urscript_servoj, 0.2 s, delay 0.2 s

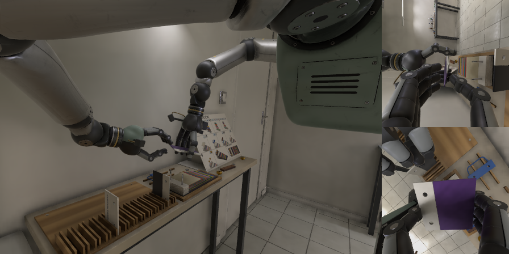R joints 108 22 -120 113 -49 3 -147, 470 -23 970, 6 23 -97, 84 -54 -8, 74, tips 0 -48 144, 23 43 146, 0 43 146, -23 44 146. L joints 78 48 -108 89 -18 58 48, 490 68 1009, -29 -92 -25, 5 25 -97, 17, tips 0 18 145, 23 -16 147, 0 -17 146, -23 -16 146. Torso joints 799. Base. Camera 28 496 1166, 63 -77 -14, -77 -64 5
servoj([1.8805, 0.3830, -2.1029, 1.9753, -0.8529, 0.0530, -2.5688]) # right
rq_move(106) # right
set_thumb([0.000, -0.048, 0.144]) # right
set_index([0.023, 0.043, 0.146]) # right
set_middle([0.000, 0.043, 0.146]) # right
set_ring([-0.023, 0.044, 0.146]) # right
servoj([1.3631, 0.8434, -1.8769, 1.5571, -0.3134, 1.0167, 0.8393]) # left
rq_move(221) # left
set_thumb([0.000, 0.018, 0.145]) # left
set_index([0.023, -0.016, 0.147]) # left
set_middle([0.000, -0.017, 0.146]) # left
set_ring([-0.023, -0.016, 0.146]) # left
set_torso([0.799])
set_base([0.000, 0.000, 0.0000])

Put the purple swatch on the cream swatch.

servoj([1.8379, 0.3256, -2.0752, 1.9198, -0.9405, 0.0388, -2.2500]) # right
rq_move(136) # right
set_thumb([0.000, -0.026, 0.142]) # right
set_index([0.023, 0.033, 0.145]) # right
set_middle([0.000, 0.032, 0.145]) # right
set_ring([-0.023, 0.033, 0.145]) # right
servoj([1.5448, 0.8735, -1.9540, 1.7218, -0.5044, 0.7474, 0.8775]) # left
rq_move(220) # left
set_base([0.000, 0.000, 0.0001])
